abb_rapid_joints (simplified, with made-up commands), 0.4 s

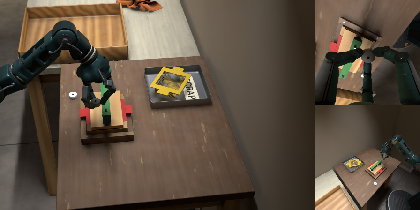R joints 26 16 112 -8 -89 -171, 455 -198 165, -1 0 -100, -79 61 1, 25, tips 0 -19 152, 19 11 152, -18 10 152. Torso joints 796. Base. Camera -142 -1124 1061, 52 56 -64, 75 -66 2
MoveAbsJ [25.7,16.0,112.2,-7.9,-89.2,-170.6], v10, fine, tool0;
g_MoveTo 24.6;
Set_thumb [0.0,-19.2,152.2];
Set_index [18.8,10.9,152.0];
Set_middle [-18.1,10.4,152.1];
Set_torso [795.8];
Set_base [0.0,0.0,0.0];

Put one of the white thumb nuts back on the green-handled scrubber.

MoveAbsJ [23.7,20.6,105.0,-8.5,-86.4,-169.5], v100, fine, tool0;
g_MoveTo 9.9;
Set_thumb [0.0,-9.7,148.0];
Set_index [6.1,3.8,145.8];
Set_middle [-5.5,3.4,145.9];
Set_base [-0.1,0.0,0.0];
